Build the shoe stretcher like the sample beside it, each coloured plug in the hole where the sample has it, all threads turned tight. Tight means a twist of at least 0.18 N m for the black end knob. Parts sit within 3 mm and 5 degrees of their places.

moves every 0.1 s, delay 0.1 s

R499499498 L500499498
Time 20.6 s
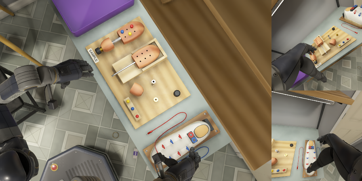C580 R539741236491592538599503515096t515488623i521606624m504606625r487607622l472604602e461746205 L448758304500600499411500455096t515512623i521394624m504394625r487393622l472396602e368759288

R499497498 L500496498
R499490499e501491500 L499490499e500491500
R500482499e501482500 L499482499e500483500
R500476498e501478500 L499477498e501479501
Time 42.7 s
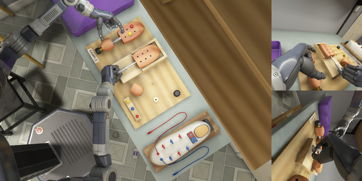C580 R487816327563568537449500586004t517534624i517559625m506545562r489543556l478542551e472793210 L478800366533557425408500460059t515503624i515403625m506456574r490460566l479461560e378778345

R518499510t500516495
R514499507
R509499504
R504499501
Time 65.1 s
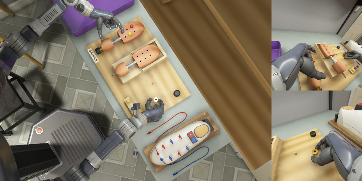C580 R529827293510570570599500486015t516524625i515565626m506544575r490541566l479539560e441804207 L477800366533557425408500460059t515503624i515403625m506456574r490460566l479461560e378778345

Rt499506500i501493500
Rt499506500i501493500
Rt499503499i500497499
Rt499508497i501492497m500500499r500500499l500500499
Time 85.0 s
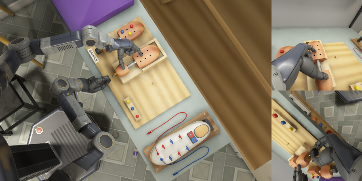C580 R470818317586513549497597478025t516524624i524564625m506563625r490543556l478541551e470780241 L500809338535575444420494441063t524508624i516403625m506456574r490460566l479461560e384782341

Lt481492500
Lt479491500i497499500
Lt478490500
L500514497t477489500
R502499501 L500515497t476488499
R504499503500499500500 Lt475487499
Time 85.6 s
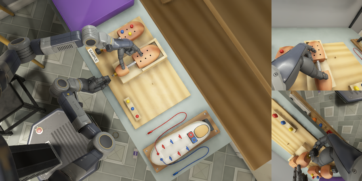C580 R470818317586513549497597478025t516524624i524564625m506563625r490543556l478541551e470781241 L500808338536575444420494441063t523508624i516403626m506456574r490460566l479461560e384782341

R505500503 Lt474486498i497500499
R505500503500499501500 Lt473486498
R504500503 L499516498503501501500t473485498
R504500502
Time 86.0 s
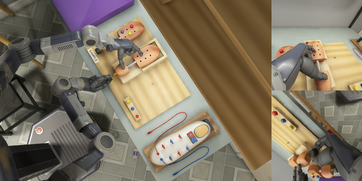C580 R472818318586514550497597478025t516524624i524564625m506563625r490543556l478541551e471780241 L500808338535574443420493441064t521507624i515402625m506456574r490460566l479461560e384782341

R505500502 Lt474484498
R505500503 Lt474483499
R505500503 Li498502501
R504500503 Lt474483499
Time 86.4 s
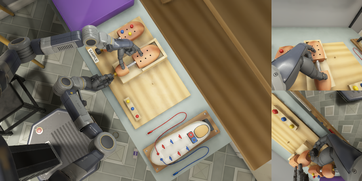C580 R474818319586514550497597478025t516524624i524564625m506563625r490543556l478541551e471780241 L500808338535575443420493441063t521507624i515401625m506456574r490460566l479461560e384782341

R504500502 Lt474482499
R503500501 Li498502500
Lt474481498i498503500
hold
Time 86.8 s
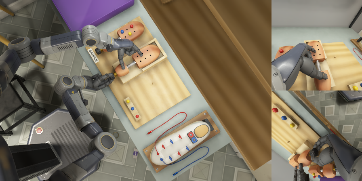C580 R475818320586514550497597478025t516524624i524564625m506563625r490543556l478541551e472779241 L500808338535574443420492441063t520506624i515402625m506456574r490460566l479461560e384782341

Rt500513497m499495498
Lt473480498
hold
R501501501 Lt473479498i498504500
R502501502
R502501502 Lt474478498
Li499505501
hold
Lt474478498i499506501
hold
R502501501505500503500 Li499506501
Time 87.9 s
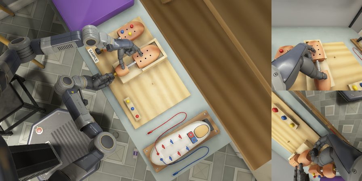C580 R475818320586514550497597478024t515524624i524564625m505563625r490543556l478541551e471779242 L500808338535574443420492441062t520506624i515401625m506456574r490460566l479461560e385782341

R502501501511500507500 Lt474478498i499506501
R502501501519500512500
R502501501525499516500
R502501501527499517500
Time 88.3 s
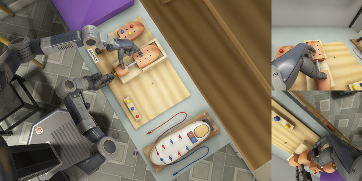C580 R475818320584514552487599494024t514524624i524564625m506563625r490543556l478541551e474782235 L500808338535574443420492441061t520506624i515403625m506456574r490460566l479461560e385782341

R502500501527500517500
R502500502526500516500 Lt474477498
R502500502524500515500
R502500501522500514500t503513498e488514465 Li499505501
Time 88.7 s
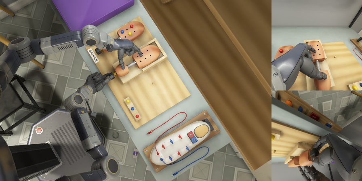C580 R475818320581512558464587532024t514524624i524564625m506563625r490543556l478541551e473791217 L500808338535574443420492441061t519506624i515403625m506456574r490460566l479461560e385782341

R502500502521500513500
R502499502519500511500
R502499502517499510500 Li499504501
R502500502513499508500
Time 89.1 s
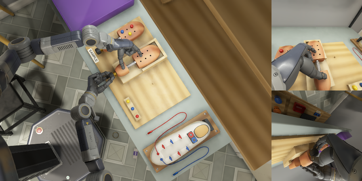C580 R475817320579509561449565556024t515524624i524564625m506563625r490543556l478541551e466797203 L500808338534574443420492441061t519505624i515404626m506456574r490460566l479461560e385782341

R502500502508500505500
R502500502504500502500
Lt475478498
Lt474478498i499503500
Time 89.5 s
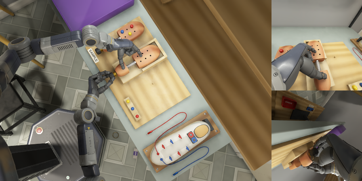C580 R475817320578507562444553564024t515525625i524564625m506563625r490543556l478541551e460799198 L500808338534574443420492441060t519505624i515404626m506456574r490460566l479461560e385782341

Lt474479498
R501501501
hold
hold
Lt474479498i499502500
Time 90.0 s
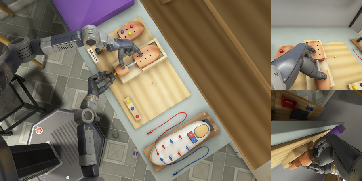C580 R475817320578507562444553564024t515524625i524564625m506563625r490543556l478541551e460800198 L500808338534574443420492441061t519506624i515404625m506456574r490460566l479461560e385782341

R501501501
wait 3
Rm501496499
R502500501498501500500t501506499i499497499m500498499 Lt474480498i499501500
R502499502495503500500t500499500i500501500m499500500
R502499502491505499500t500498500i500501500m499501500
R502499501487506497500t500497500i500502500m500503500
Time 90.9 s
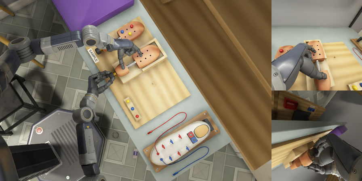C580 R475817320580510559446556563026t516524625i524566626m505564625r490543556l478541551e461799199 L500808338534574443420492441061t519505624i515403625m506456574r490460566l479461560e385782341

R502500500483504494500t500496500i500503500m500504500
R501501500479501490500t500496500i500507500m500508500r500498502l500499501 Li498501501
R500501500475498486500t500498500m501506500r500499504l500499503
R500501501471496483500t499500500i500503500r500497505l501498507
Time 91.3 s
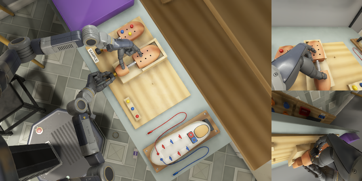C580 R475817320584515552458578546036t515520625i524572626m505570625r490542557l478541551e469795211 L500808338534574443420492441061t519505624i515404626m506456574r490460566l479461560e385782341

R501501501467494480500t500501500r500499506
R501501501464494479500m500501500l500500503 Lt474481498i499500499
R501502500461494477500r500500504l500500502 Li499499499
R501501500459493475500r500500502l500500502
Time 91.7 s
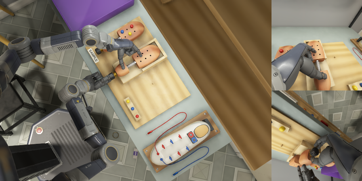C580 R475817320584515552485599497038t515520625i524573626m506573625r490540563l478539557e474784231 L500808338535574443420492441061t519506624i515404626m506456574r490460566l479461560e385782341

R501501500459493475500r500500502
R501501500459493476500 Li498499499
R502501500461493477500r500500501 Lt473481498
R502501500463494477500
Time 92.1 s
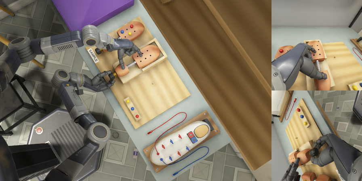C580 R475817320584515552524576440038t515520625i524573626m506573625r490540565l478539559e466775250 L500808338534574443420492441061t519506624i515404625m506456574r490460566l479461560e385782341

R501501500464494478500 Li498499500
R501500500466494480500
R502501500468494481500 Li498498500
R502502500471495483500
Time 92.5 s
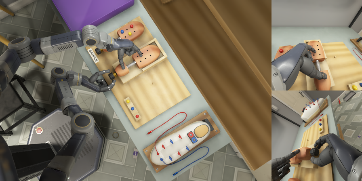C580 R475817320584515552548523416038t515520625i524573626m506573625r490540566l478539559e453772260 L500808338534574443420492441061t519505624i515403626m506456574r490460566l479461560e385782341

R501501500479497487500
R501500500487498492500
R502501500494499497500
hold
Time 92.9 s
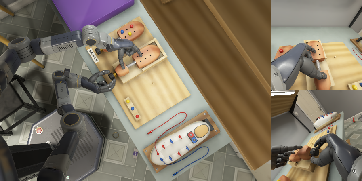C580 R475817320584515552553490416038t515520625i524573626m506573625r490540566l478539559e444773261 L500808338534574443420492441060t519505624i515403626m506456574r490460566l479461560e385782341

hold
R501501500500500500500 Li498498499
Rt500505500i500494500m500496500
R501501500505501503500t500513500i500486500m500488500
R500501500511502507500m500488500
R500501500519504513500t500502499i499498499m500500499 Li499497499
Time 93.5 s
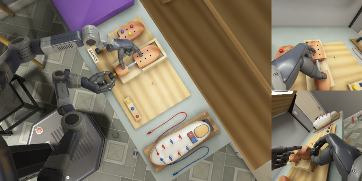C580 R475817320584515552553496415026t515526625i525566627m506566626r490540566l478539559e444773261 L500808338534574443420492441061t519505624i515403626m506456574r490460566l479461560e385782341

R501501501527505517500t502507497i498498498m500501498r500500498l501500499
R501501501531506519500t502509497m500500498r500500497l501500497e529495494
R501501500533506521500t502505499i499498499m500500499
R501501500535506522500t502503500r500500497
